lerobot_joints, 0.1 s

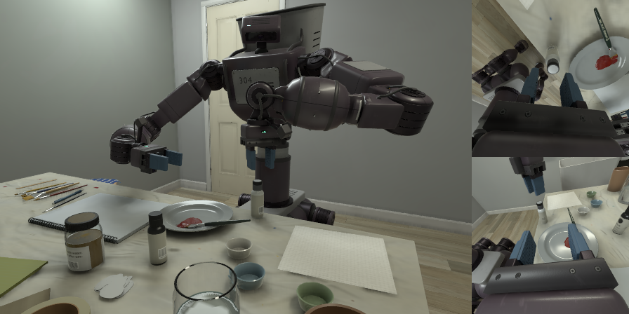R joints 52 40 -42 86 -45 57 -88, 620 -38 148, -17 98 -12, 98 17 2, 58. L joints 57 58 -45 123 70 -99 -63, 530 197 150, 1 0 -100, 76 -66 0, 40. Torso joints 185. Camera 1169 529 318, -83 -53 -20, -54 84 -1
{"right_j1.pos": 51.7, "right_j2.pos": 40.1, "right_j3.pos": -42.1, "right_j4.pos": 86.2, "right_j5.pos": -45.5, "right_j6.pos": 57.3, "right_j7.pos": -87.8, "right_grip.pos": 62, "left_j1.pos": 56.8, "left_j2.pos": 58.4, "left_j3.pos": -45.1, "left_j4.pos": 122.5, "left_j5.pos": 69.6, "left_j6.pos": -98.6, "left_j7.pos": -63.1, "left_grip.pos": 43, "t1.pos": 185.0}

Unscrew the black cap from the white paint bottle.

{"right_j1.pos": 51.3, "right_j2.pos": 39.7, "right_j3.pos": -41.9, "right_j4.pos": 85.9, "right_j5.pos": -45.1, "right_j6.pos": 57.4, "right_j7.pos": -87.8, "right_grip.pos": 62, "left_j1.pos": 56.8, "left_j2.pos": 58.2, "left_j3.pos": -45.6, "left_j4.pos": 122.2, "left_j5.pos": 69.3, "left_j6.pos": -98.4, "left_j7.pos": -64.2, "left_grip.pos": 42, "t1.pos": 185.2}
